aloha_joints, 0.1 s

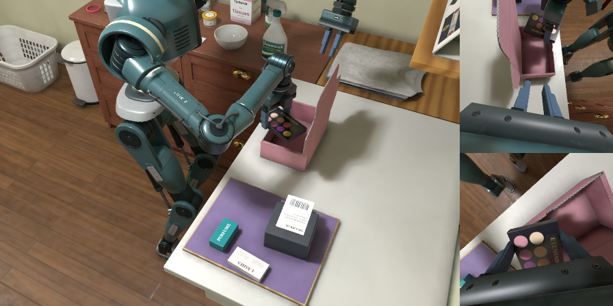R joints 64 25 -71 101 -111 101 -73, 426 -68 129, -1 0 -100, 59 81 -1, 85. L joints 94 34 -91 66 -58 86 -85, 546 141 264, -17 -47 -87, -90 44 -7, 24. Torso joints 452. Base. Camera 560 -1064 1027, -19 66 -73, 96 27 -1
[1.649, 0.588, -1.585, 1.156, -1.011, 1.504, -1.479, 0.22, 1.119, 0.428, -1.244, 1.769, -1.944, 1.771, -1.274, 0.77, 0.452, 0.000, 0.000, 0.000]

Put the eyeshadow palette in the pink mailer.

[1.613, 0.526, -1.566, 0.955, -0.972, 1.505, -1.454, 0.22, 1.179, 0.260, -1.302, 1.603, -1.944, 1.734, -1.521, 0.73, 0.452, 0.000, 0.000, 0.000]
